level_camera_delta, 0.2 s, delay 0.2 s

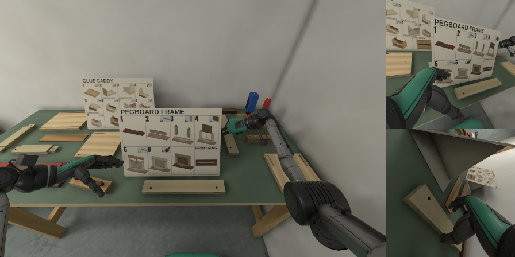R 201 510 539, -1 85 52, -100 1 -3, 70, tips 15 5 125, 24 89 126, 6 90 125, -10 40 66, -22 39 59. L -274 418 235, 74 66 -11, -6 -9 -99, 96, tips 15 12 123, 21 -106 124, 4 -106 125, -13 -107 122, -28 -104 102. Base. Head 0 39. Camera 559, 0 66 75, 100 0 0

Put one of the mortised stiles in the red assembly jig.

R503530507499502501501t500499500i500499500m500499500r500500500l500500500 L500500500 E500500
